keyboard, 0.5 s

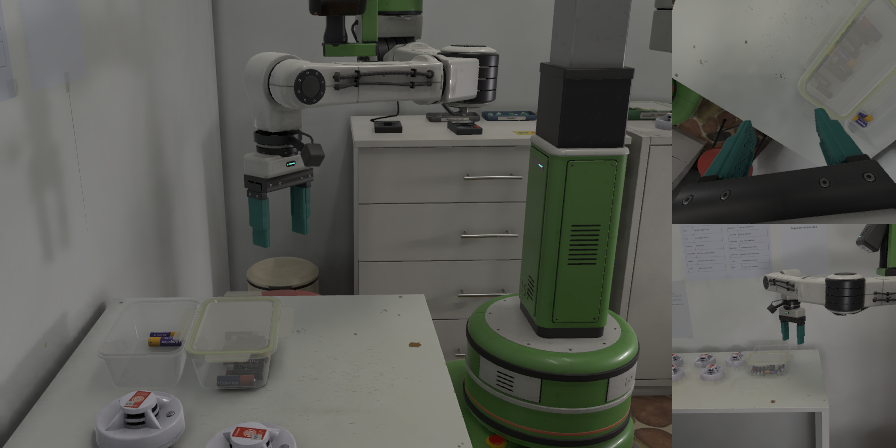R -86 322 960, 0 100 0, -67 -1 -74, 70. Camera 478, 0 31 95, 100 1 0

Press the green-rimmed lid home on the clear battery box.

> d9 r22 w23 z24
